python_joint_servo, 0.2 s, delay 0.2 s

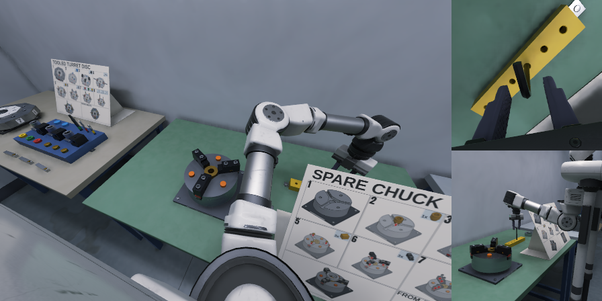R joints -13 106 101 84 69 85 147, 736 -261 125, -8 4 -100, -56 -83 1, 38. Torso joints 669. Base. Camera 247 29 614, 67 25 -70, 35 -94 0
arm.servo_j([-0.233, 1.853, 1.767, 1.462, 1.204, 1.487, 2.570])
arm.gripper.move(0.038)
torso.move(0.669)
base.move(0.000, 0.000, 0.000)

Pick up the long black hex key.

arm.servo_j([-0.232, 1.837, 1.779, 1.466, 1.218, 1.471, 2.568])
